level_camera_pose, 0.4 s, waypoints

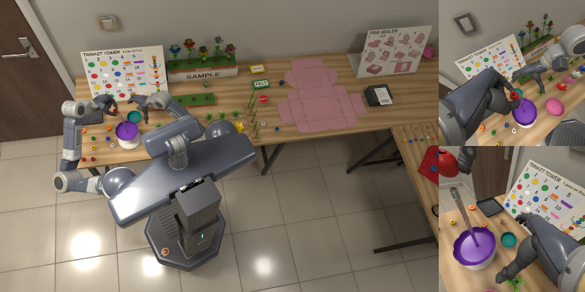R -290 1512 839, -29 93 -24, -64 0 77, 96, tips 15 -27 115, 22 120 116, 4 120 116, -12 121 113, -28 117 93. L -367 1371 767, 42 91 -4, -9 0 -100, 9, tips 16 -29 124, 15 -63 126, 7 -44 67, -10 -42 60, -21 -41 54. Base. Camera 1685, 8 91 40, 100 -8 0
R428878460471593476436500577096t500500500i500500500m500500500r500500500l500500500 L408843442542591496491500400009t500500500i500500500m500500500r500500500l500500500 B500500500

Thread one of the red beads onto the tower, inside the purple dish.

Ri500499499l500501500 L413844442542591496491500400000t500496499i500505499
